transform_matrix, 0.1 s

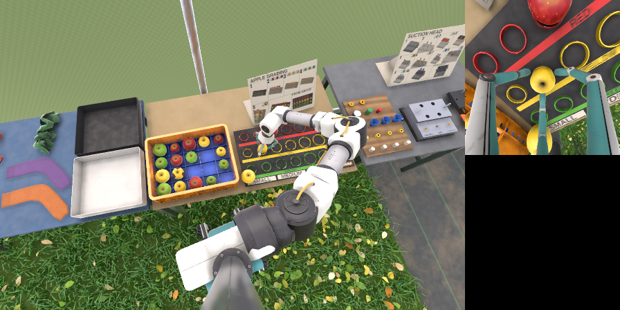R 428 -386 42, 0 0 -100, -98 -22 0, 60, tips 0 -37 199, 31 18 199, -31 18 199. Base. Camera 27 -33 1253, 33 -14 -93, -39 -92 0
matrix: 0.221 -0.975 -0.001 0.428 -0.975 -0.221 -0.001 -0.386 0.001 0.001 -1.000 0.042; gripper: 0.060; thumb: 0.000 -0.037 0.199; index: 0.031 0.018 0.199; middle: -0.031 0.018 0.199
base: 0.000 0.000 0.000

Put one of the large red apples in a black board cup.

matrix: 0.221 -0.975 -0.001 0.428 -0.975 -0.221 -0.001 -0.385 0.000 0.001 -1.000 0.069; gripper: 0.079; thumb: 0.000 -0.049 0.199; index: 0.041 0.024 0.199; middle: -0.041 0.024 0.199
